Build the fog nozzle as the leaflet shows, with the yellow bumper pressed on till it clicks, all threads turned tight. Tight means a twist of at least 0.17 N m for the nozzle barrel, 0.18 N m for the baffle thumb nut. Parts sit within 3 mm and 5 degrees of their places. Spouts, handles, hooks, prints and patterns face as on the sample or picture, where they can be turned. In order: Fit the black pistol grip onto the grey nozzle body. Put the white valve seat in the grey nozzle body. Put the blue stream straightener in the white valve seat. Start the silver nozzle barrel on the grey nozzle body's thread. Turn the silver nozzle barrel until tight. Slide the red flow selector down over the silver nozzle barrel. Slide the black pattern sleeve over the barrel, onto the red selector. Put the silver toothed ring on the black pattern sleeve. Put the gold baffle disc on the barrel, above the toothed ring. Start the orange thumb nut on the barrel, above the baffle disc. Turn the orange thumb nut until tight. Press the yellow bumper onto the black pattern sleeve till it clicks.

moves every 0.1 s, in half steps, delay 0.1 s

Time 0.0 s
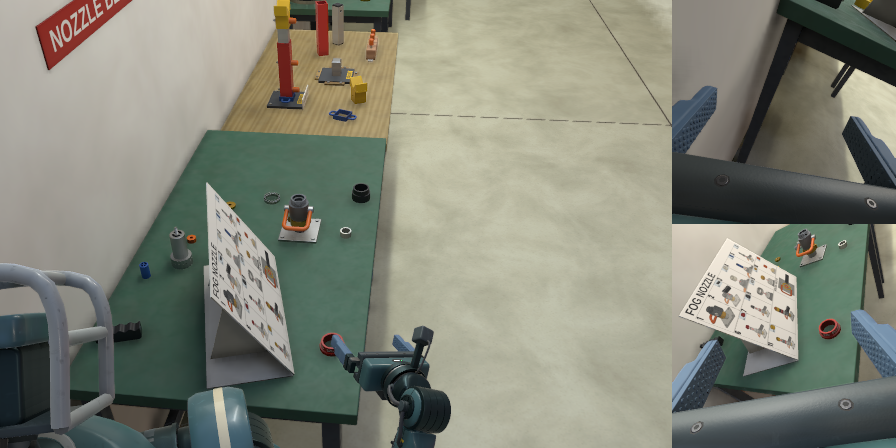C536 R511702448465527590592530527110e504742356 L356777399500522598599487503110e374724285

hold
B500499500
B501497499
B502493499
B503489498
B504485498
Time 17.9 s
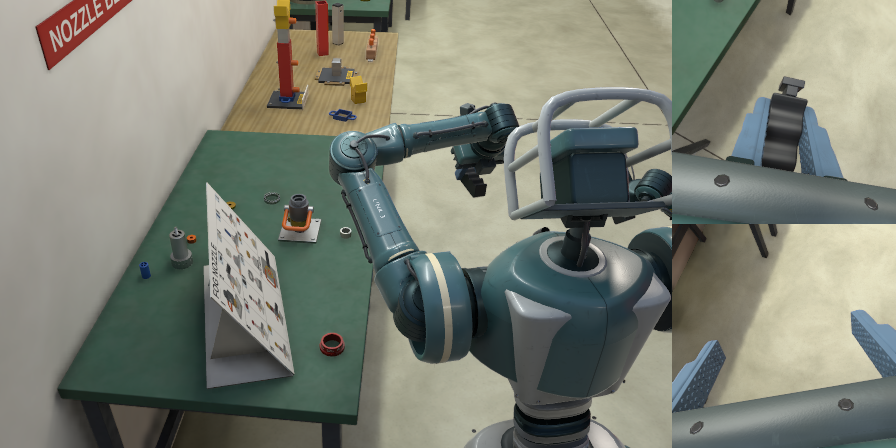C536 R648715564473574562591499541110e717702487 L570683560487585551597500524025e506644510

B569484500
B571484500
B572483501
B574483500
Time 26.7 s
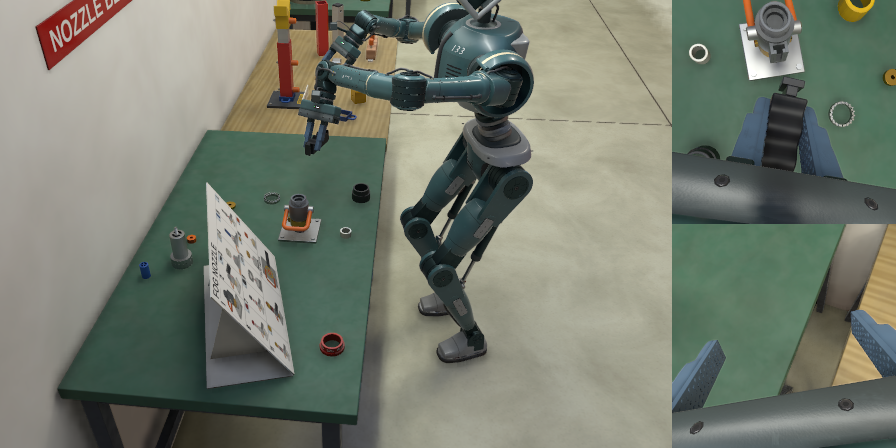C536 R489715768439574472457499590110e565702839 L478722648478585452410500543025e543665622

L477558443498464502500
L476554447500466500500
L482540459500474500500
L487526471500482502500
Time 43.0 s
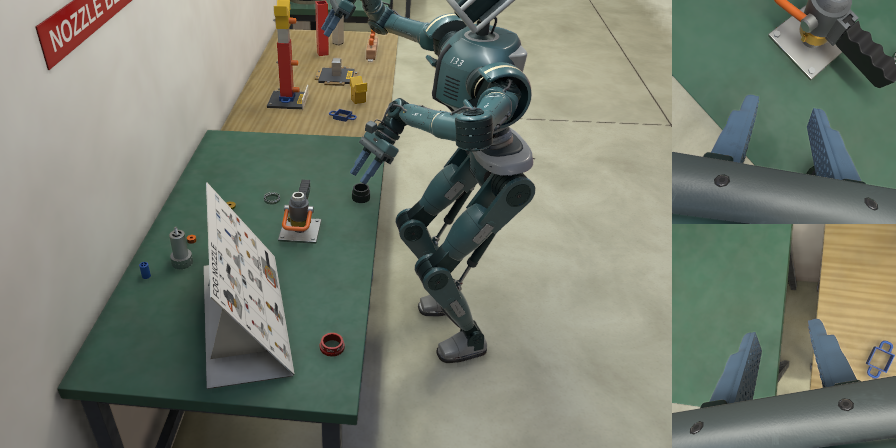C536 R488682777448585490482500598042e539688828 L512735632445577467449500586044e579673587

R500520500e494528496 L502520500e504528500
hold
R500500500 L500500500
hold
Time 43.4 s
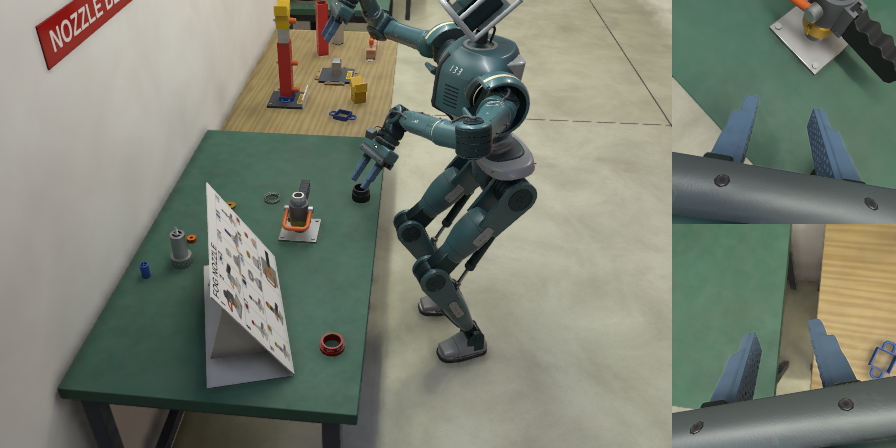C536 R488685777448585490482500598042e538694828 L512738632445577467449500586044e580679587

hold
hold
B501501503
B505504511
B510509522
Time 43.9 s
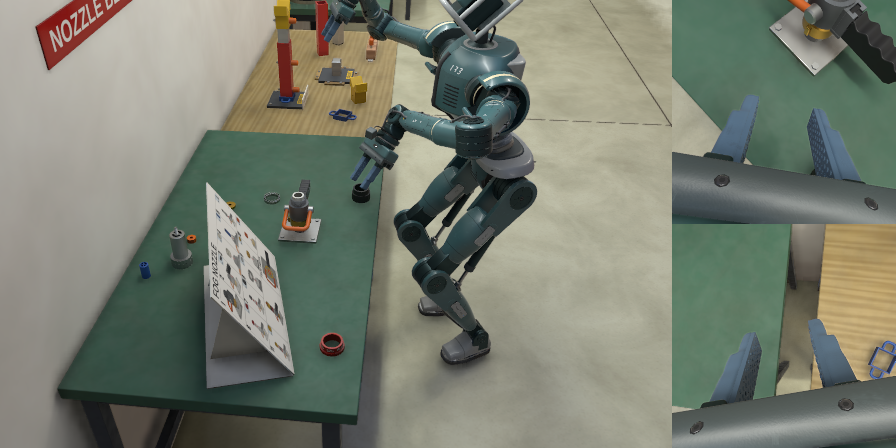C536 R488685776448585490482500598042e538694827 L512738631445577467449500586044e580678587

B515514533
B519519544
B524523554
R500500498 B527526562
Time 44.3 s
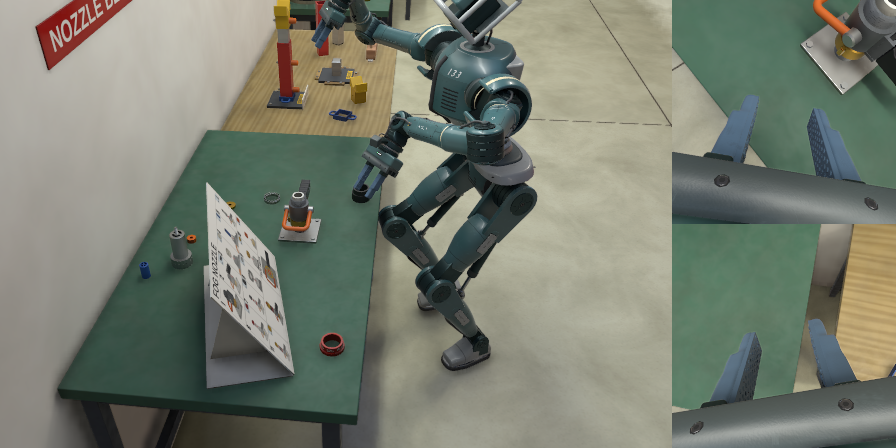C536 R479685759449585486473500596042e524694814 L515738617448577462442500581044e587678579

B530528569
B531531574
B534534580
B534535581
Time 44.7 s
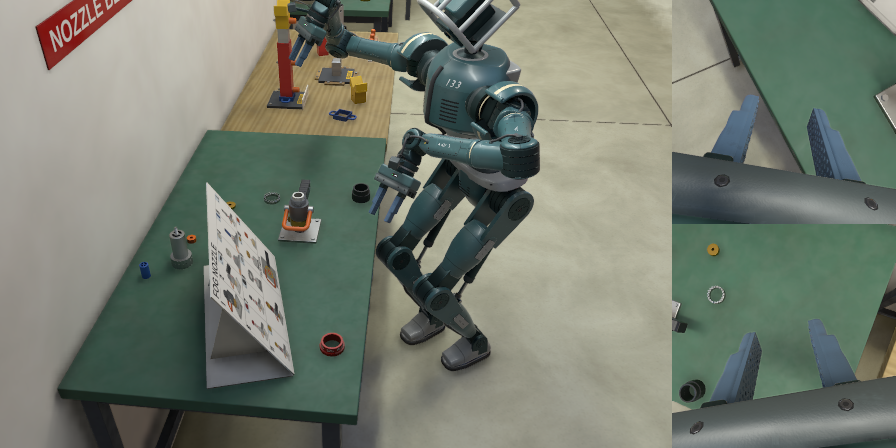C536 R463685718453585476455500589042e497694781 L527738586456577453427500568044e605678562

B535535583
B535535582
B534534580
B532532576
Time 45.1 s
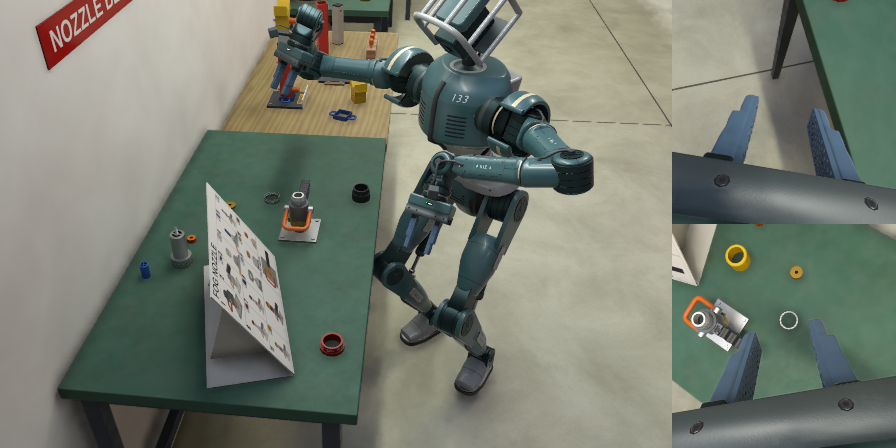C536 R456685665460585466435500576042e474694735 L549738552468577444413500549044e630678547

B530530571
B527526563
B523523554
B520519546
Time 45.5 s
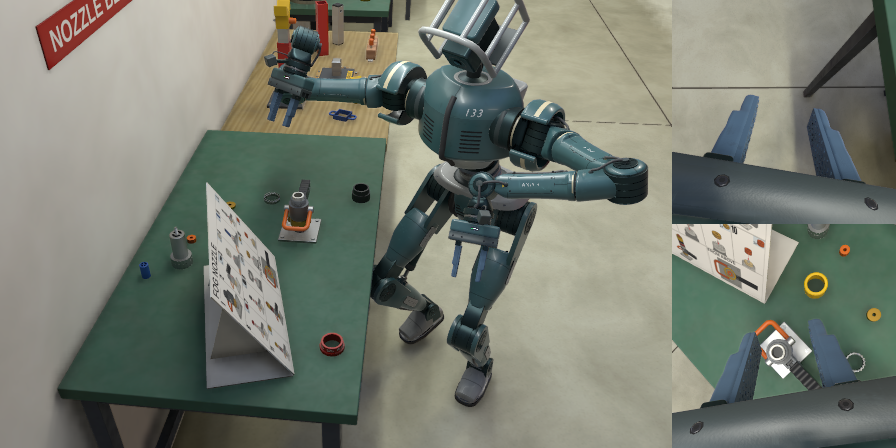C536 R461685618468585458421500561042e464694690 L575739527481577439405500530044e655678539

B516515536
B511510525
B506505513
B505502506
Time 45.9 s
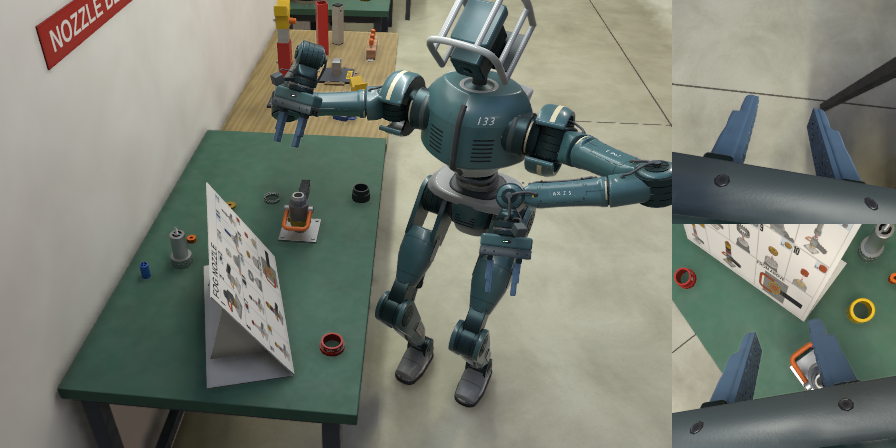C536 R467685594473585455415500552042e462694666 L591739516487577437402500520044e669678537

B513502508
B528504516
B543507525
B554509531
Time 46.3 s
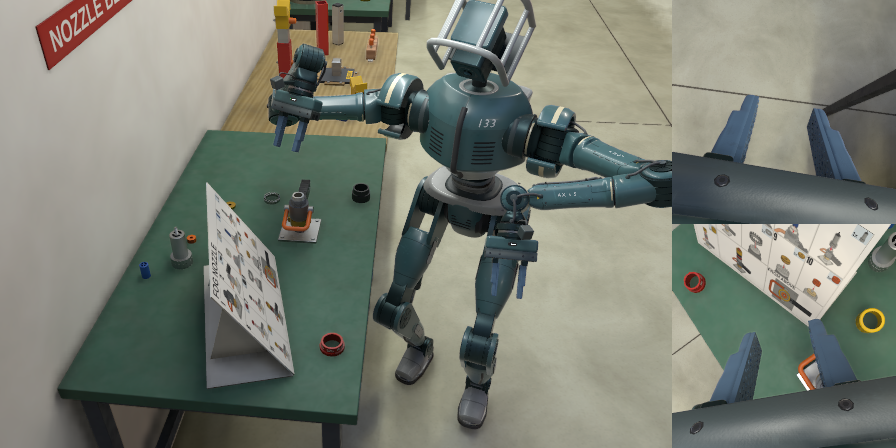C536 R467685586474585453413500549042e460694657 L593738511489576436401500517044e670678534

B559511535
B560511535
B556510533
B549509529
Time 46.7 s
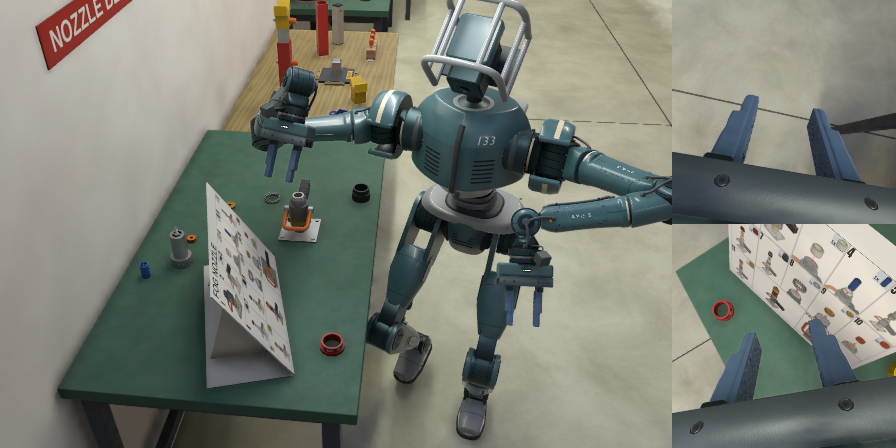C536 R465685546479585451408500540042e450694612 L599738486496577436400500506044e674678516

B537506522
B523504514
hold
hold
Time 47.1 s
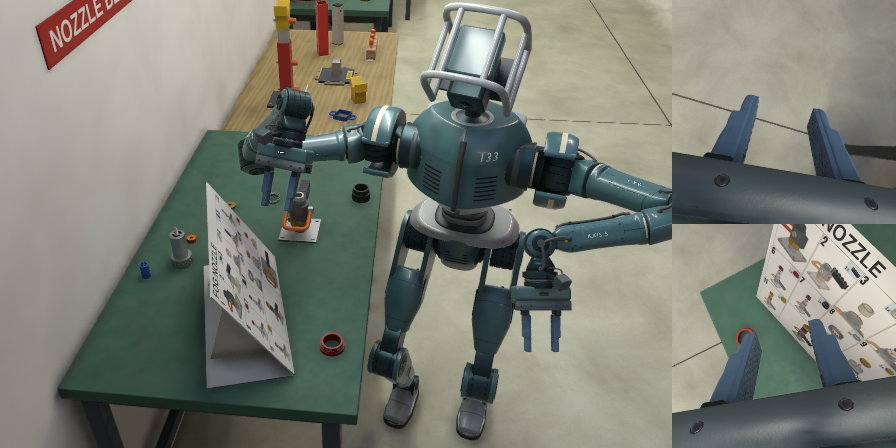C536 R466686526482585451406500534042e447694596 L603739473500577436400500500044e675678509

hold
hold
hold
hold
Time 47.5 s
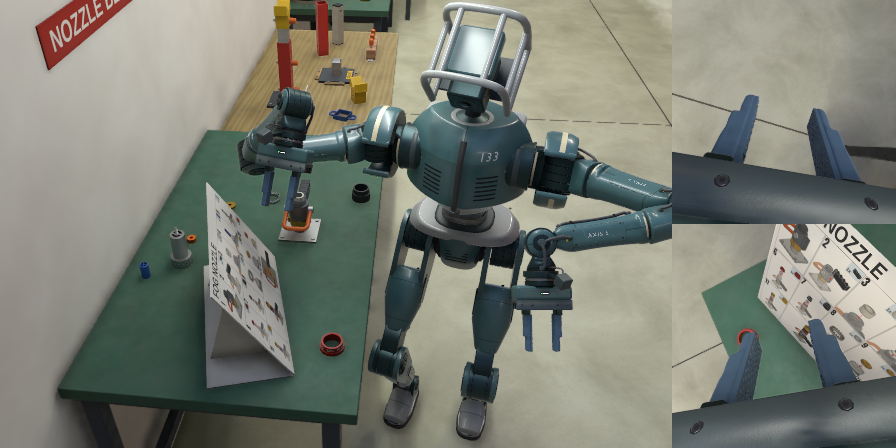C536 R466685527482585450406500534042e448694596 L603738473500577436400500500044e676678509

hold
R480502509e495496528
R455506520502502500500e489488556
R424508535504504498500e492484580
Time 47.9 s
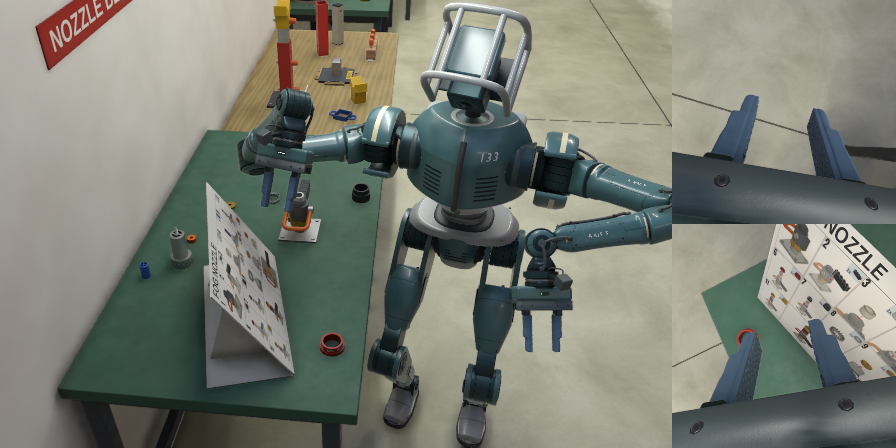C536 R465686527482585450406500534042e447694598 L603739473500577436400500500044e675678509

R406510544506504496500e498490586
R396512547506504496500
R394514549506504498500
R394512549506504498500
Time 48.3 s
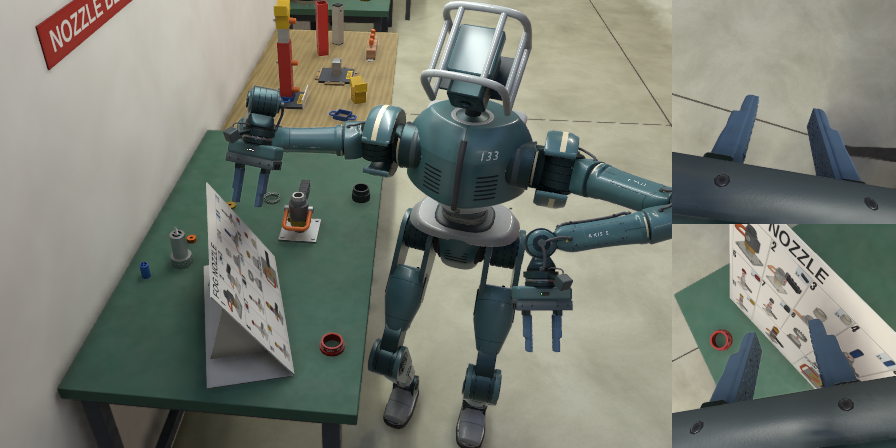C536 R447687535482587454407500537042e446691614 L603738473500577436400500500044e675678509

R394512549506504498500
R396512547506504498500
R396510547504504498500
R394510547504504498500
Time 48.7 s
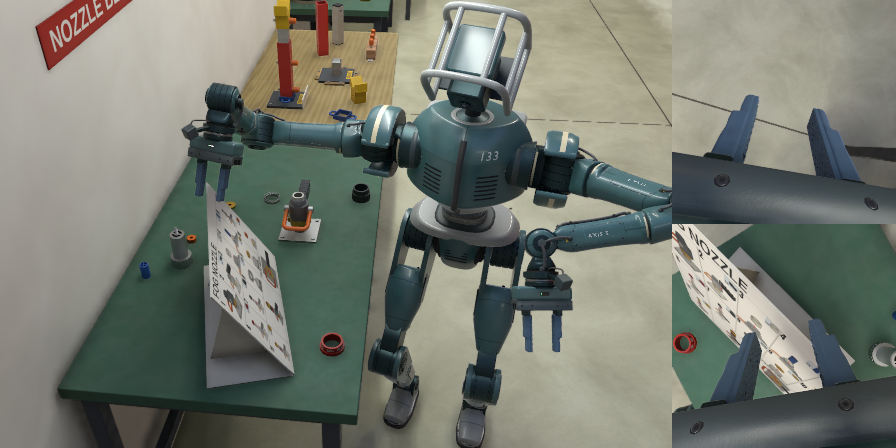C536 R425690545482589458408500539042e447691623 L603738473500577436400500500044e675678509

R392512549506504498500
R394516547506504498500
R396520545506504498500
R400534546506504500500
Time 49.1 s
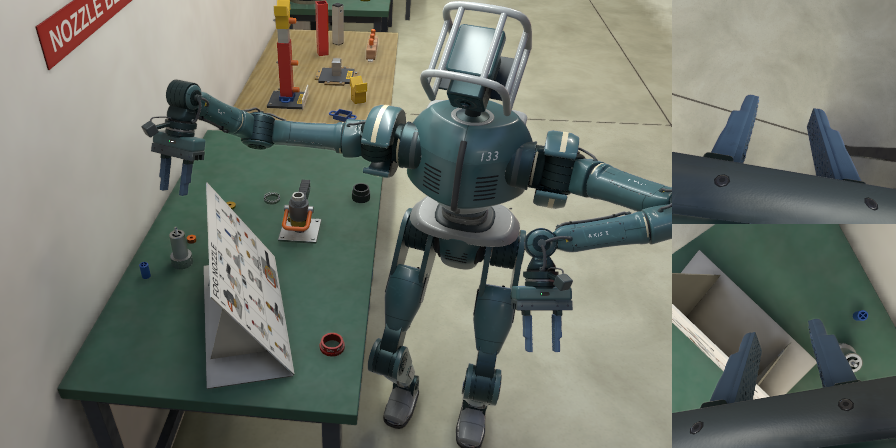C536 R402693555483591461409501541042e447691622 L603738473500577436400500500044e675678509

R406548542506504500500
R418560534504504500500
R433570527504502500500
R449580520504502500500
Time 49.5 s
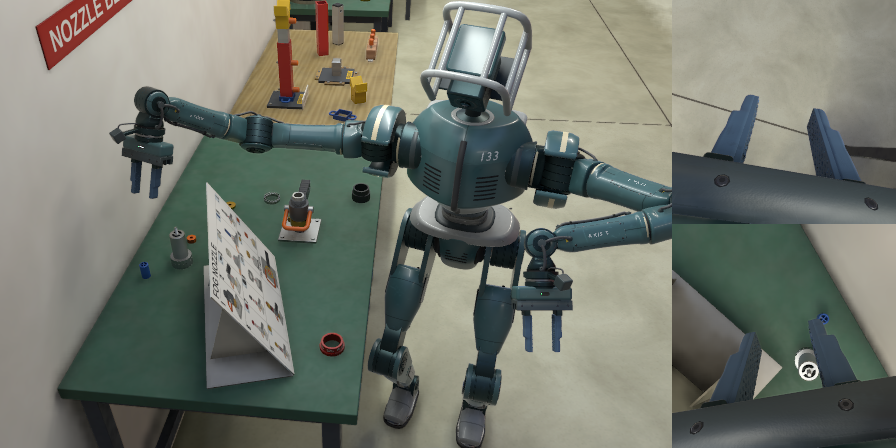C536 R383702563484592464410501544042e446691617 L603738473500577436400500500044e675678509

R461586514
R474588509
R482592505
R490594504500500500500
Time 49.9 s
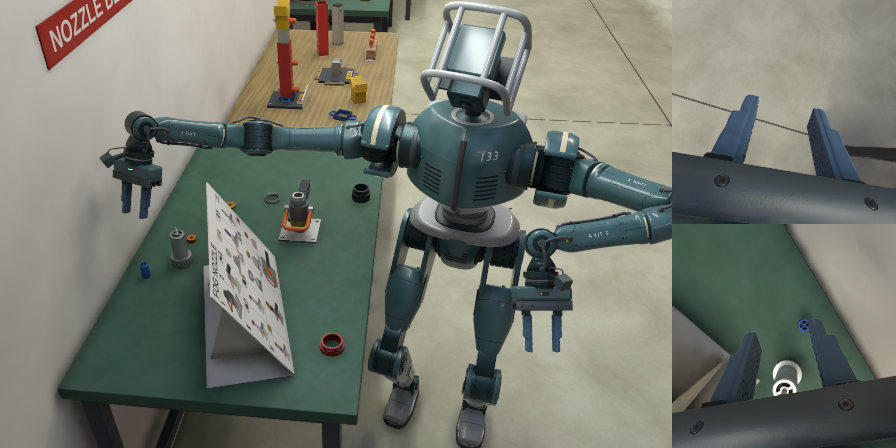C536 R374720567483593466411500545042e446694617 L603738473500577436400500500044e675678509

R494596502
R494594500
R496590500
R496574500
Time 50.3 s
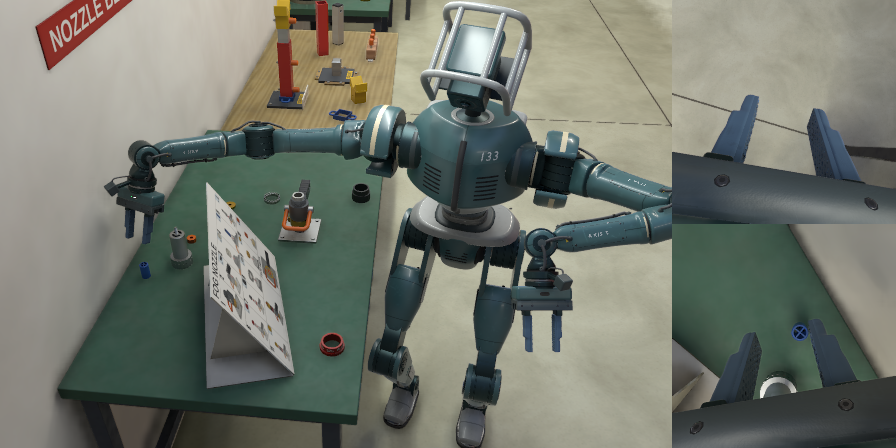C536 R372739567483593467411500545042e447698621 L603738473500577436400500500044e675678509

R498554500
R500528500
hold
hold
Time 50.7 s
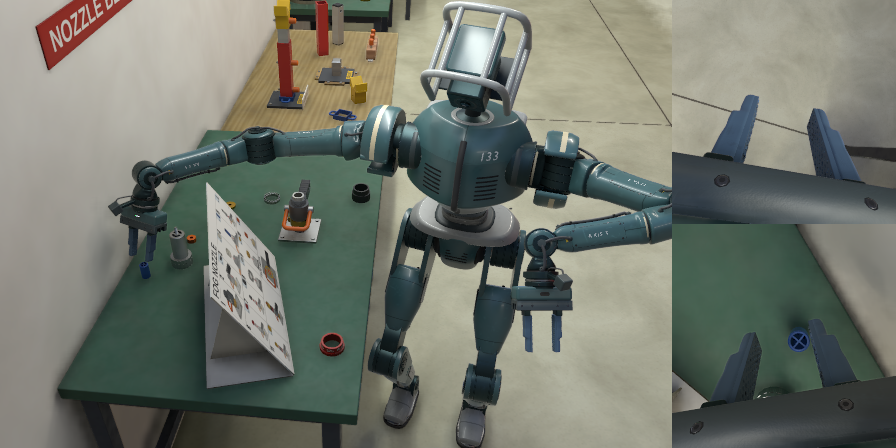C536 R372751567483593466411500545042e447701621 L603738473500577436400500500044e675678509

hold
R496514508
R493528514
R493540514
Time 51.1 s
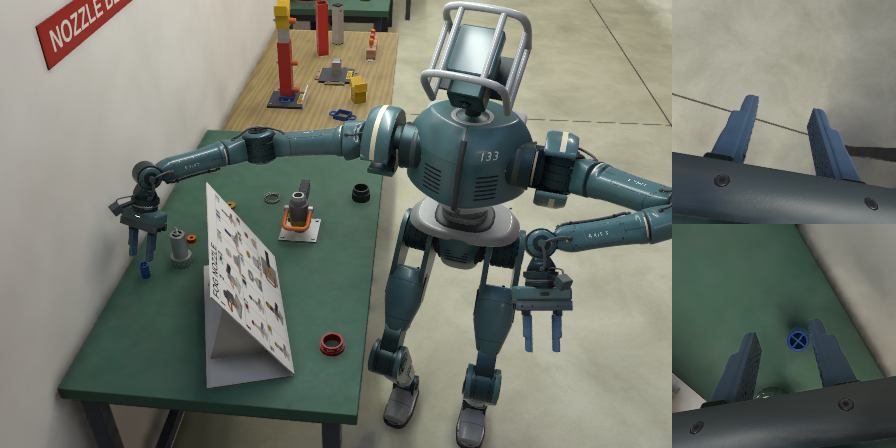C536 R371752568483593466411500545042e447701621 L603738473500577436400500500044e675678509

R496544510
R498538504
R500526502
R500512500
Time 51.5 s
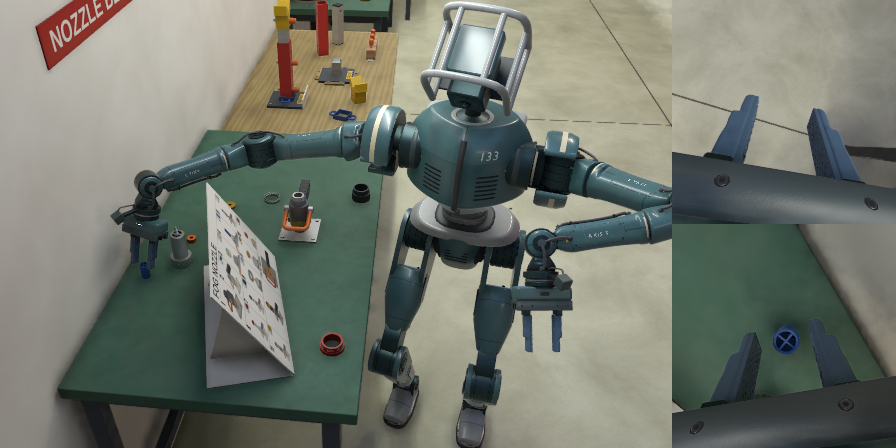C536 R370761570483593466411500545042e448704620 L603738473500577436400500500044e675678509

hold
hold
R500500500500500500460
R500500500500500500460
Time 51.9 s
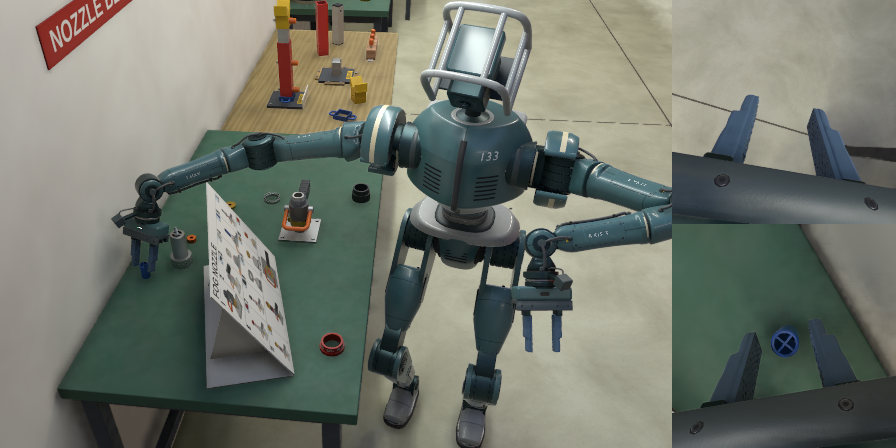C536 R370762570483593467411500545042e448704619 L603738473500577436400500500044e675678509

R500500500500500500461
hold
hold
hold
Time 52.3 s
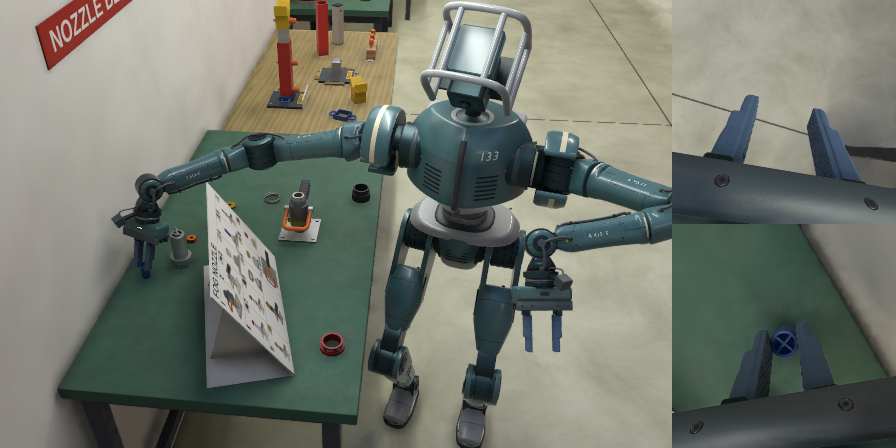C536 R370762570483593467411500545022e448704619 L603738473500577436400500500044e675678509

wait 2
R500482500
R500460500
R504434498
R510418492
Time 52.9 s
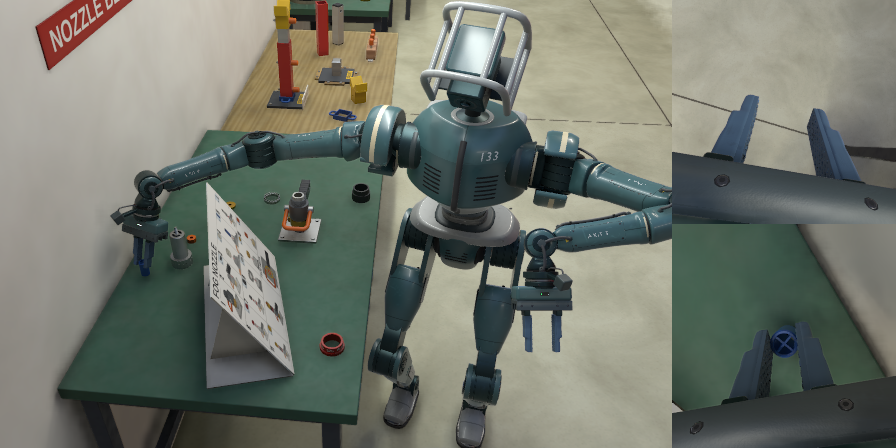C536 R370758570483593467411500545022e448703620 L603738473500577436400500500044e675678509

R519408487
R527406481
R533410475
R539414470
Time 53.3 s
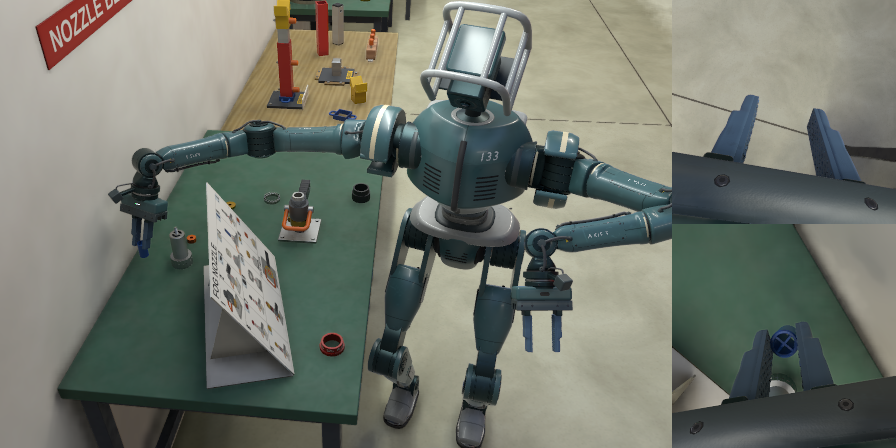C536 R374740568483593467411500545022e447697624 L603738473500577436400500500044e675678509

R541420468
R539428472
R529444479
R519462485
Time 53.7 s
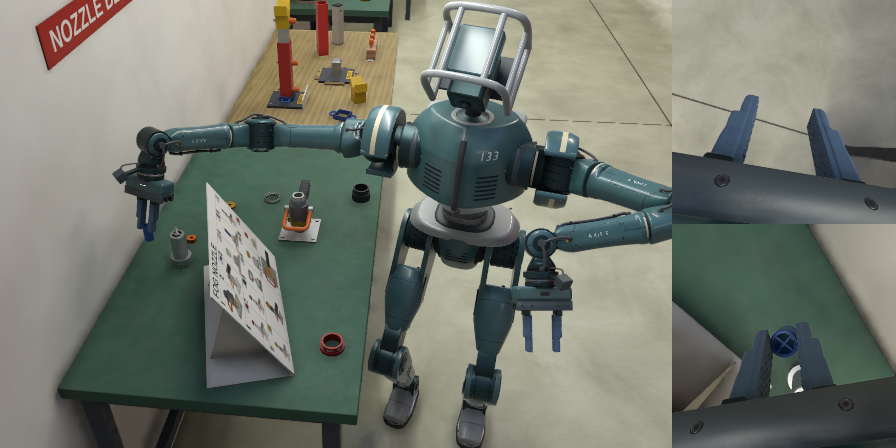C536 R382723562483593466411500545022e447694625 L603738473500577436400500500044e675678509

R510482490
hold
hold
hold
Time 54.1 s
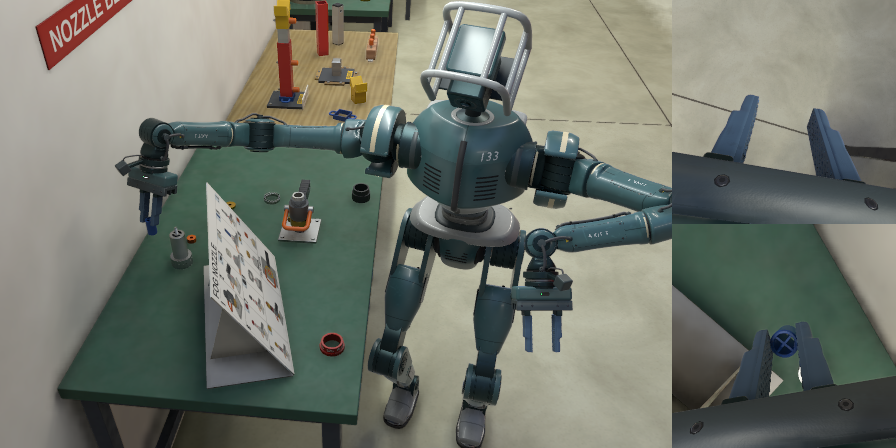C536 R385718560483593466410500545022e447694624 L603738473500577436400500500044e675678509

hold
hold
hold
R500500502
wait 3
B496499497
B487498488
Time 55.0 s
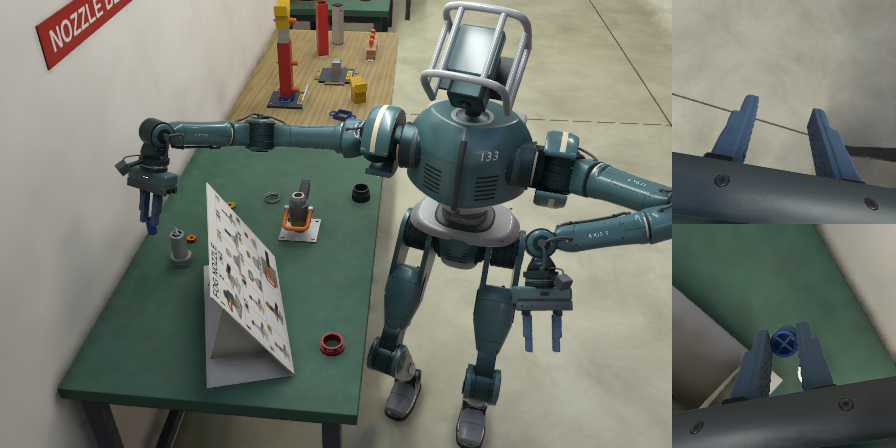C536 R385718560483593466410500545022e447694624 L603738473500577436400500500044e675678509

R500500502 B473497475
B460495462
B448494452
B441493445
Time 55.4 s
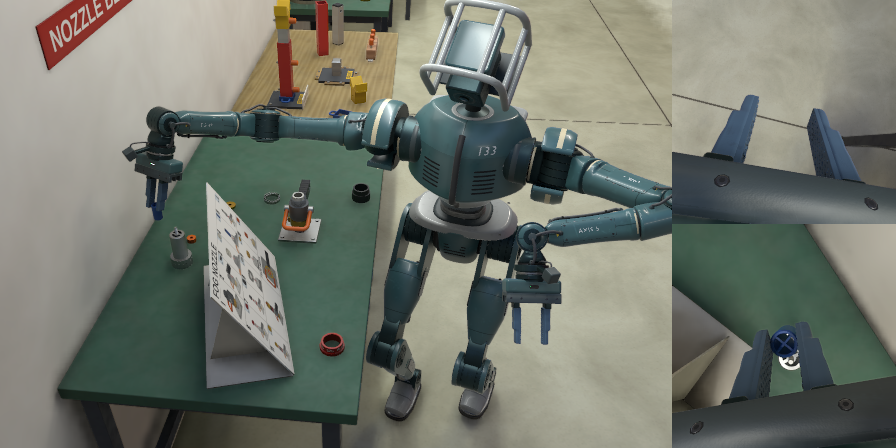C536 R385719581481593468413500550022e451694642 L597739481496577436400500507044e671678513

B436493441
B436493440
B440494444
B447494450
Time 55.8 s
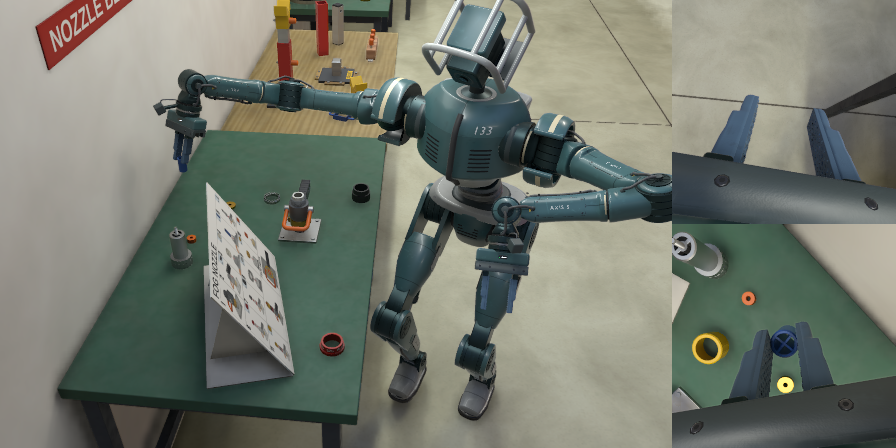C536 R391718640476593471423500564022e466694688 L583738506485577437403500523044e662678524

R500500498 B457495460
B469496470
B483498484
hold
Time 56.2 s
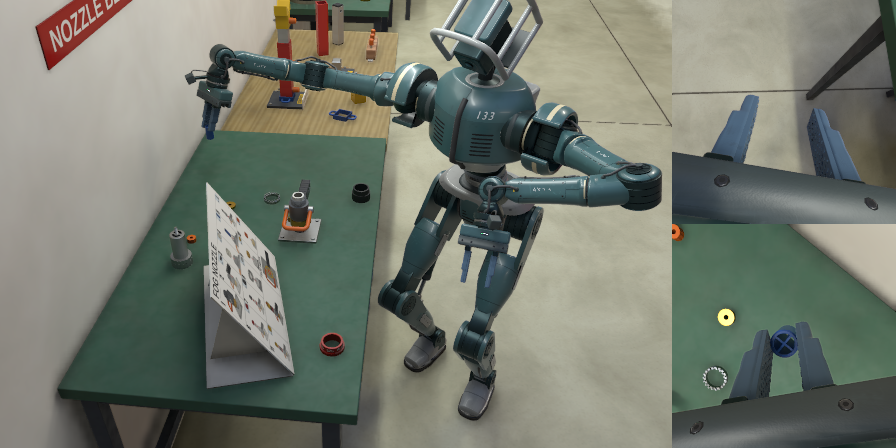C536 R402718682473592474431500573022e482694720 L576738525478576439406500535044e657678533

hold
hold
hold
hold
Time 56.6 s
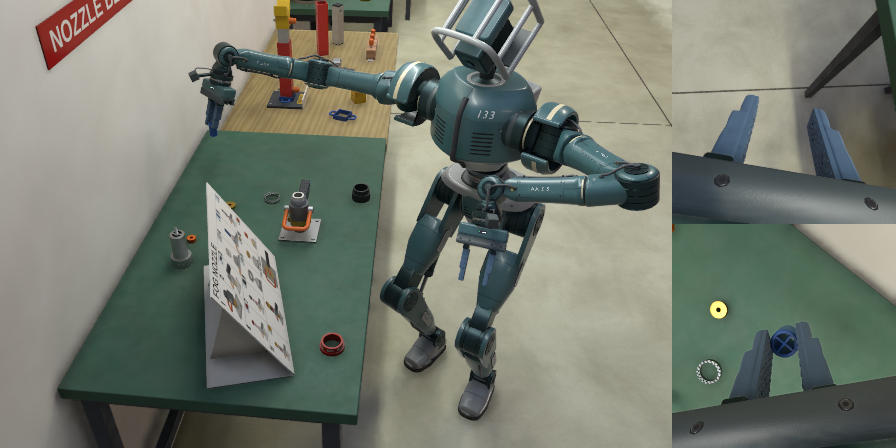C536 R402719684473593475432500573022e484694722 L576739526477577440407500536044e656678534

hold
hold
R517502483502494496500
R536502464506486494500
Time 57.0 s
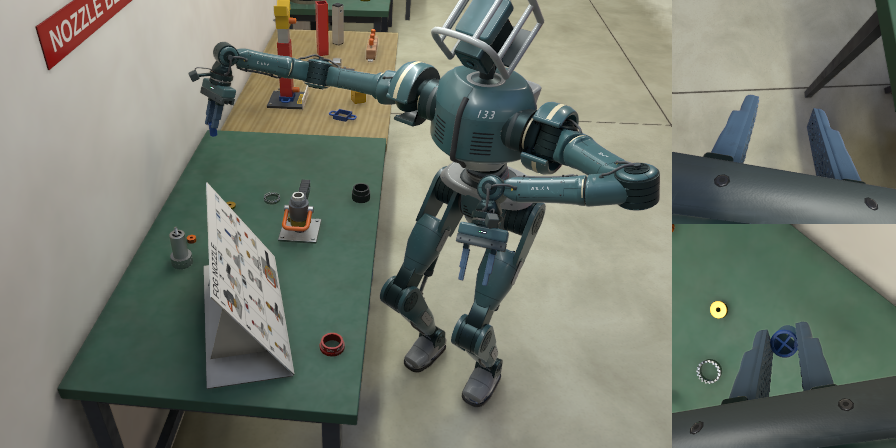C536 R403719684473593474432500573022e484694722 L576738526477577440407500536044e656678534

R557504440510480492500
R569506425510478490500
R580508416511478488500
R582508416508480490500
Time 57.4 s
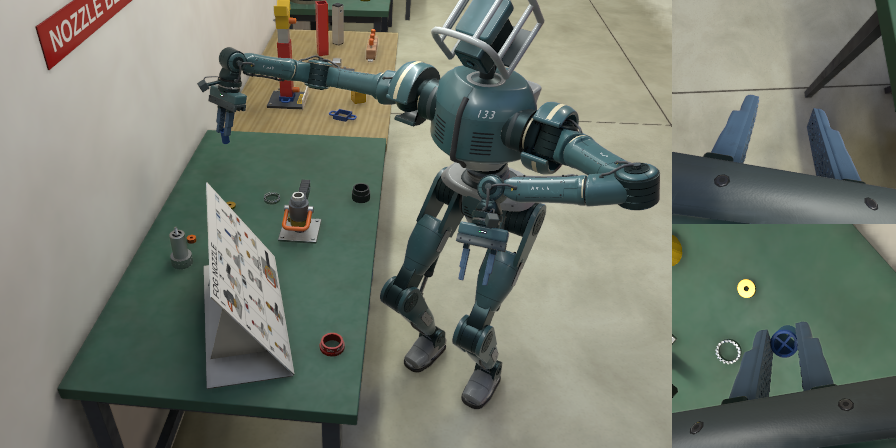C536 R415720671482596478422499563022e484695722 L576738526477577440407500536044e656678534

R582508416506484494500
R582510418504488496500
R584512416504494496500
R582512418500498498500
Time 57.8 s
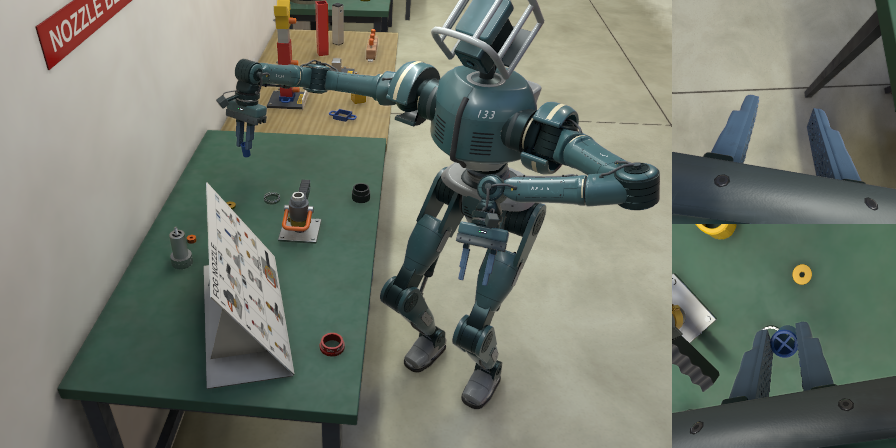C536 R433721654487597481416499554022e482697719 L576738526477577440407500536044e656678534

R582512418498502500500
R582514420494506502500
R584514420492512506500
R584516422490516508500
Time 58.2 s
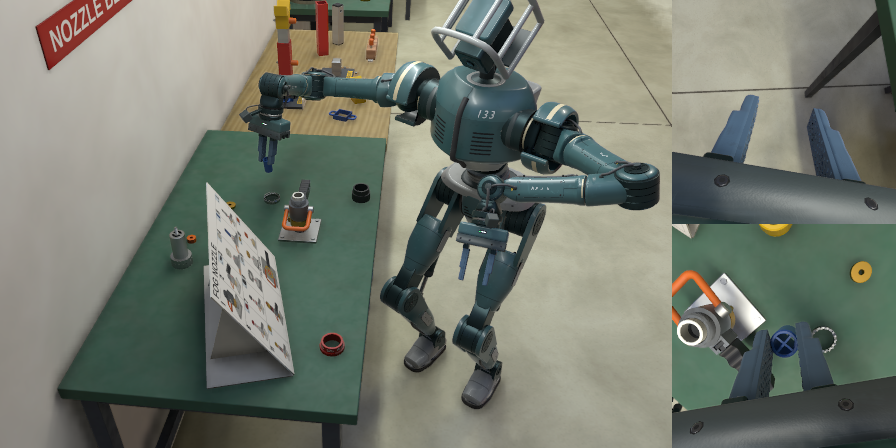C536 R450724636486597480418500557022e480700714 L576738526477577440407500536044e656678534

R582516424488520507500
R575516429488524509500
R559512445490522510500
R540508462492516506500
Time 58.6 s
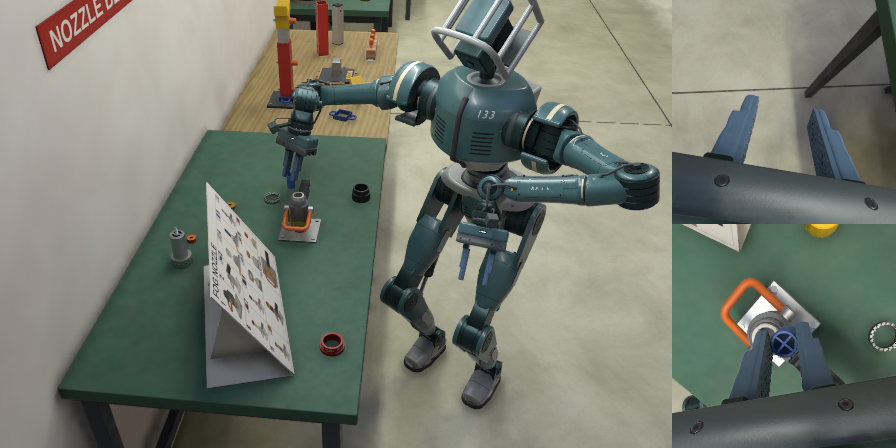C536 R467728621476594475427499568022e478705705 L576738526477577440407500536044e656678534

R521504481496508502500
hold
hold
hold
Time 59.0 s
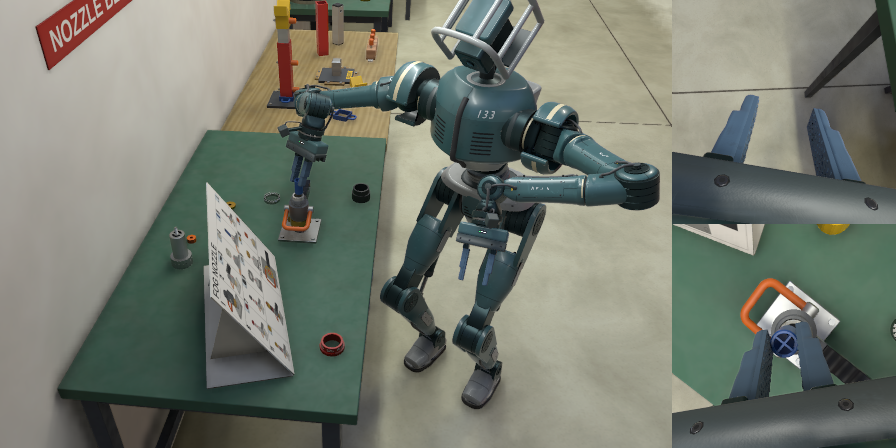C536 R470728618473593474431500572022e477708700 L576738526477577440407500536044e656678534

hold
hold
R498500498
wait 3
R498508506
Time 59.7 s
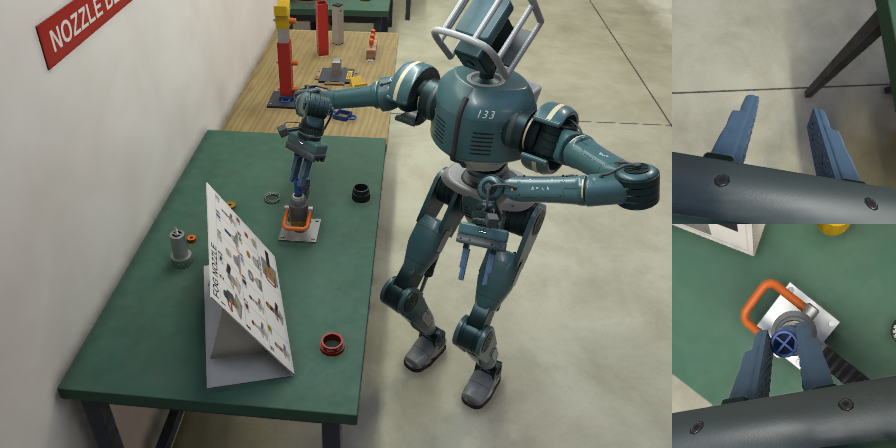C536 R470728618473593474431500572022e477708700 L576738526477577440407500536044e656678534

R498514508
R498514508498500498500
R498508504
R500508500500498500500
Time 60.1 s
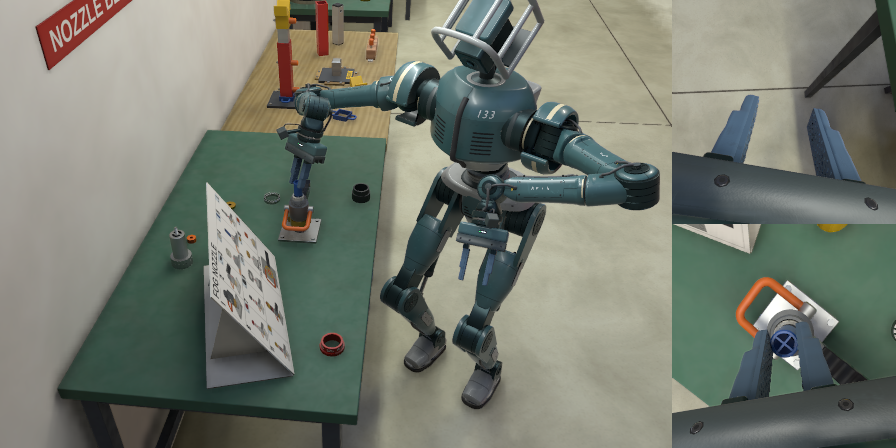C536 R470731619474593474431501572022e477708702 L576738526477577440407500536044e656678534

R502510498500494500500
R502520498500484500500
R500528498500478500500
R502530500500478500500
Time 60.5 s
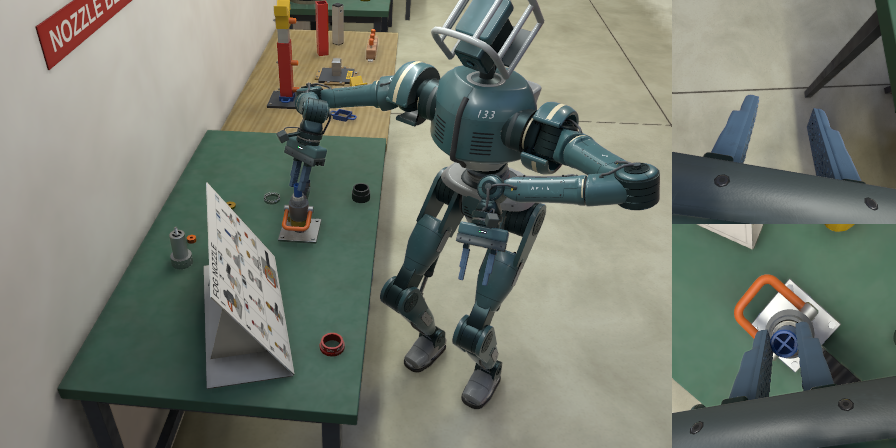C536 R470734619476593472425501567022e478708704 L576738526477577440407500536044e656678534

R502524500500484500500
R502514500500490500500
hold
hold
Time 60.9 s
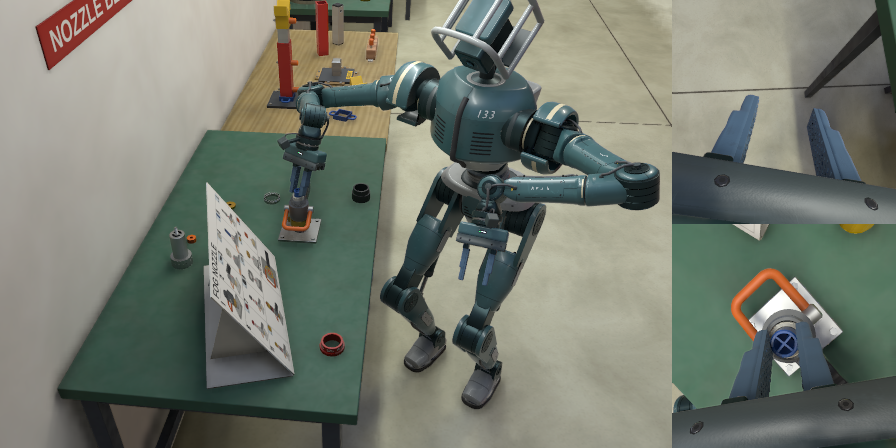C536 R470737619478593469419501559022e479708707 L576738526477577440407500536044e656678534

R500504498500500498513
hold
R500502500
hold
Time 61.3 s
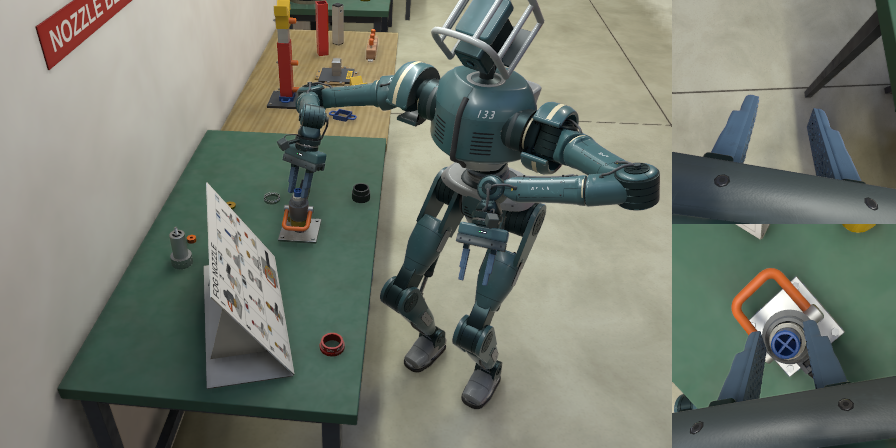C536 R470738618479593469419501559035e479708707 L576738526477577440407500536044e656678534

hold
hold
R498478502
R494458508502502500525
R472452533506506498500
